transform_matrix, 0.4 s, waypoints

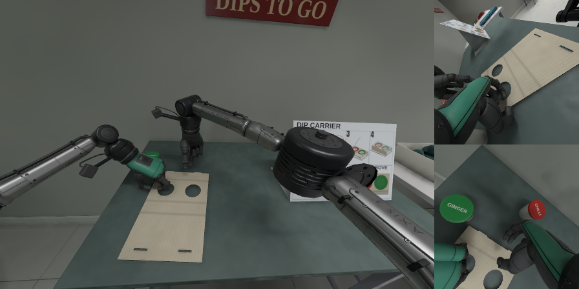R 654 -11 814, -49 11 -87, 85 -17 -50, 40, tips 15 19 124, 24 75 125, 6 74 125, -10 41 66, -22 39 60. L 590 97 769, 5 -1 -100, 19 98 0, 9, tips 18 -30 107, 19 -62 108, 6 -45 63, -10 -42 56, -22 -42 51. Base. Camera 229 -19 1169, 82 -20 -53, -19 -98 6
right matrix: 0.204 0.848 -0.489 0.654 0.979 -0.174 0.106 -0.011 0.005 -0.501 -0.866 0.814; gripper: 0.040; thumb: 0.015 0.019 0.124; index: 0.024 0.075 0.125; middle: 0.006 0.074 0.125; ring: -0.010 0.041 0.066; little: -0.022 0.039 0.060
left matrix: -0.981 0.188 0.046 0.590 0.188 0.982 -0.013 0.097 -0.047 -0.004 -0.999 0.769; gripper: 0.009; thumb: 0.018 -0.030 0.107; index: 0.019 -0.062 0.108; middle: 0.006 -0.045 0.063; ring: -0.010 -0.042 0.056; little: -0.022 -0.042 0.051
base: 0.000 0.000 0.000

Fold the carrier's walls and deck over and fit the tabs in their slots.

right matrix: 0.204 0.848 -0.489 0.650 0.979 -0.174 0.106 -0.009 0.005 -0.500 -0.866 0.806; gripper: 0.041; index: 0.024 0.074 0.126; middle: 0.006 0.075 0.125; ring: -0.010 0.040 0.066; little: -0.021 0.039 0.059
left matrix: -0.977 0.190 0.099 0.590 0.188 0.982 -0.024 0.097 -0.102 -0.005 -0.995 0.781; gripper: 0.000; thumb: 0.018 -0.036 0.103; index: 0.020 -0.053 0.104; ring: -0.011 -0.042 0.056; little: -0.021 -0.041 0.051
base: 0.000 -0.001 0.001
